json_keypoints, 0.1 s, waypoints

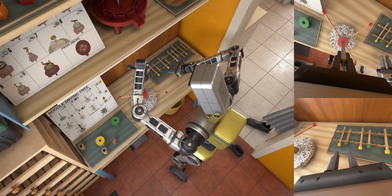R 481 -279 115, 75 18 -64, 23 -97 0, 26. L 522 12 273, 0 0 -100, -1 -100 0, 14. Base. Camera 41 527 1471, 29 -33 -90, -78 -62 -2
{"right": {"points": [391.1, -300.3, 192.0, 475.7, -256.9, 115.3, 486.1, -301.3, 115.1]}, "left": {"points": [522.2, 12.3, 393.1, 521.8, -4.6, 273.0, 522.1, 29.3, 273.1]}, "base": [0.0, 0.0, 0.000]}

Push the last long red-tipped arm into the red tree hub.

{"right": {"points": [408.1, -394.7, 179.6, 499.2, -367.8, 102.8, 501.0, -413.4, 102.5]}, "left": {"points": [521.1, 13.1, 402.0, 524.9, 3.3, 282.0, 516.7, 21.6, 281.9]}}
